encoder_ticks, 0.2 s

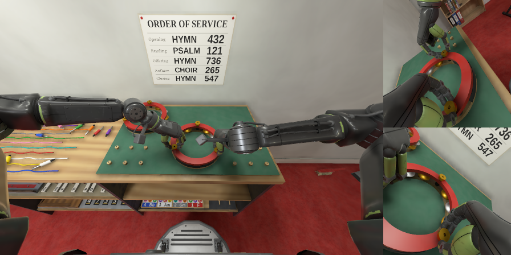R joints 95 42 -104 133 48 -81 97, 408 -108 72, 0 2 -100, 100 2 0, 18, tips 14 29 124, 23 63 125, 6 62 125, -10 43 56, -22 41 51. L joints 104 43 -115 110 111 -37 -26, 424 75 73, 0 0 -100, -17 99 0, 19, tips 16 -30 124, 24 -64 125, 6 -64 124, -10 -42 56, -22 -42 51. Torso joints 347. Base. Head 0 46. Camera 102 0 517, 70 0 -72, 0 -100 0
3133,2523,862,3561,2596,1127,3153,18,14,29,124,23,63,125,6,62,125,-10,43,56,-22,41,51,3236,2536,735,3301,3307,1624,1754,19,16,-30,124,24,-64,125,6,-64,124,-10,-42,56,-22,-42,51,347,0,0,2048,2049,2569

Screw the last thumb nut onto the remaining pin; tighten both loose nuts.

3130,2427,866,3522,2656,969,3381,4,17,41,121,23,57,124,6,57,123,-10,43,56,-22,41,51,3127,2507,869,3187,3429,1429,1432,4,15,-42,120,23,-58,124,6,-60,123,-10,-43,55,-21,-42,50,348,0,0,2048,2049,2569
